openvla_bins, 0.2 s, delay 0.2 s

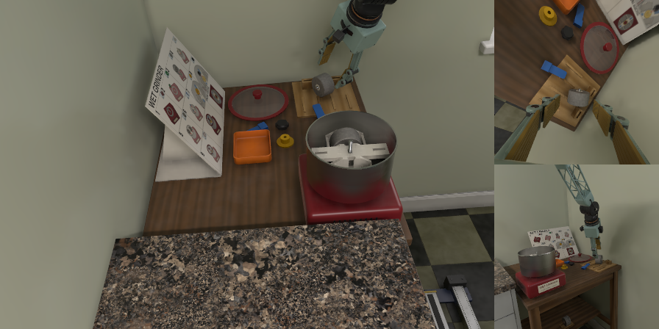R 268 -296 1324, -14 40 91, -50 -82 28, 86. Camera 850, -10 -72 -69

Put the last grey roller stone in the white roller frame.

128 128 128 129 128 130 124
